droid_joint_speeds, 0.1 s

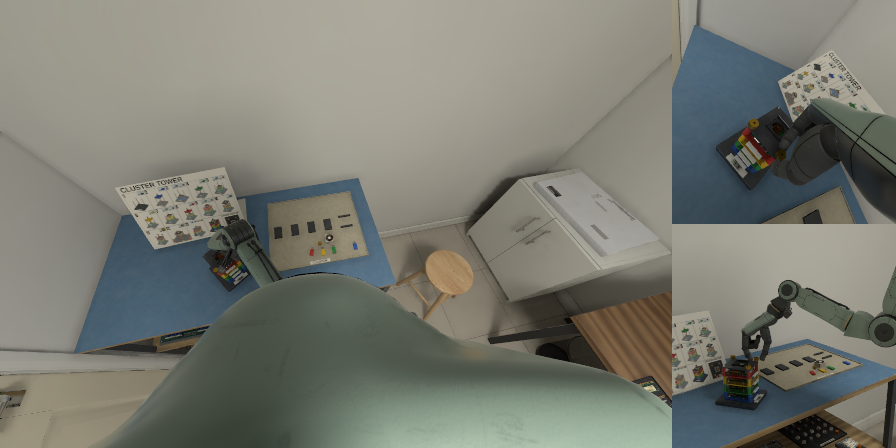R joints -27 8 105 16 -79 -25, 516 302 159, 1 0 -100, 59 81 0, 10, tips 19 35 148, 21 77 150, 8 51 86, -13 49 79. Torso joints 826. Base. Camera 97 -14 941, 52 -11 -85, -20 -98 0

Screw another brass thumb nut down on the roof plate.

[0.23, 0.32, -0.42, 0.76, -0.53, -1.41, 0.91, 0.000, 0.000, 0.000, 0.004, 0.011, 0.001, 0.000, -0.003, 0.015, 0.000, 0.000, 0.000, 0.000, 0.000, 0.000, 0.00]
